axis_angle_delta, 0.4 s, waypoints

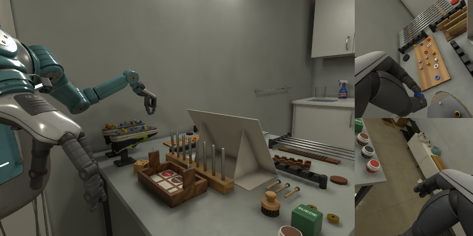R 409 -5 274, 0 0 -100, 100 0 0, 96, tips 15 -12 123, 21 106 124, 4 106 125. L 99 783 250, 0 0 -100, -30 -95 0, 2, tips 15 -34 125, 16 -58 125, 7 -44 65. Base. Camera 660 -182 416, -38 91 -18, 92 38 -4

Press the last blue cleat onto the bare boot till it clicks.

right position: 0.0 0.0 0.1
left position: 0.6 0.2 -2.6; rotation: -0.01 0.00 -1.00 2.5; gripper: 0.0; thumb: 0.1 -0.7 -0.2; index: 0.1 0.6 -0.2; middle: 0.0 0.0 0.0
base: 0.0 -0.1 0.0
